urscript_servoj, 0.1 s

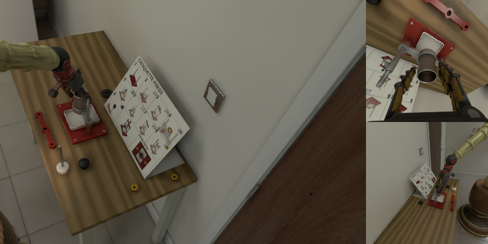R joints -24 3 28 94 0 33 1, 606 262 940, 34 15 -93, -41 91 0, 68. Torso joints 82. Base. Camera 203 -582 1944, 52 40 -75, 77 -61 20
servoj([-0.4275, 0.0555, 0.4917, 1.6398, -0.0048, 0.5713, 0.0091])
rq_move(125)
set_torso([0.082])
set_base([0.000, 0.000, 0.0000])

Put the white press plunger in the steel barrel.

servoj([-0.4277, 0.0536, 0.4902, 1.6399, -0.0050, 0.5744, 0.0093])
set_base([0.000, 0.000, 0.0002])
